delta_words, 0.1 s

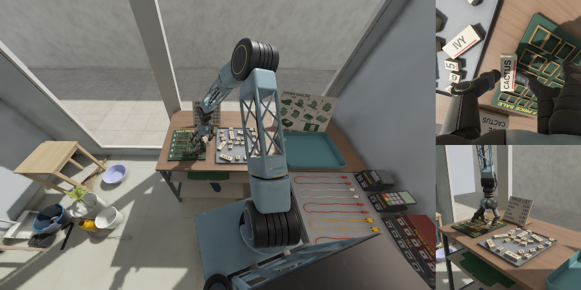R -89 831 713, -3 100 1, -92 -3 -39, 29, tips 0 -28 175, 30 112 166, 0 24 178, -30 112 167. Camera 908, 0 78 62, 100 0 0

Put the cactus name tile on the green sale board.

R left 52 away 15 ccw 18 close 15t500503499i500500500m500497499r500500500
